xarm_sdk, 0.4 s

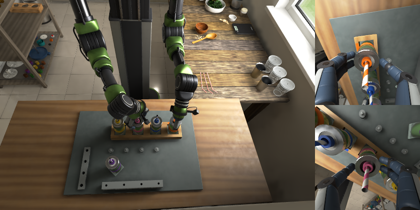R 512 44 1007, 1 0 -100, 66 -75 0, 55, tips 0 -37 146, 12 35 147, -12 35 146. L 515 232 1006, -1 0 -100, 98 -22 0, 55, tips 0 36 145, 12 -36 147, -12 -36 147. Base. Camera 890 77 1808, -50 7 -86, 4 100 6
right.set_servo_cartesian([512.2, 44.4, 1006.9, 179.8, -0.2, 41.5])
right.set_gripper_position(373)
right.move_thumb(0.0, -37.0, 145.6)
right.move_index(11.5, 35.3, 146.6)
right.move_middle(-11.5, 35.5, 146.4)
left.set_servo_cartesian([514.6, 232.3, 1005.7, -179.7, 0.2, 77.3])
left.set_gripper_position(371)
left.move_thumb(0.0, 36.2, 145.2)
left.move_index(11.5, -36.0, 146.7)
left.move_middle(-11.5, -36.0, 146.7)
base.move(0.0, 0.0, 0.0)

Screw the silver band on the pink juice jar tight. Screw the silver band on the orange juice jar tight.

right.set_servo_cartesian([511.8, 43.7, 1006.2, 179.7, -0.1, 20.0])
right.set_gripper_position(254)
right.move_thumb(0.0, -27.6, 143.7)
right.move_index(11.5, 28.0, 145.7)
right.move_middle(-11.5, 28.4, 145.5)
left.set_servo_cartesian([513.1, 231.9, 1005.2, -179.8, -0.1, 55.5])
left.set_gripper_position(248)
left.move_thumb(0.0, 27.5, 144.3)
left.move_index(11.5, -28.2, 145.8)
left.move_middle(-11.5, -28.1, 145.8)
base.move(0.2, 0.2, 0.0)
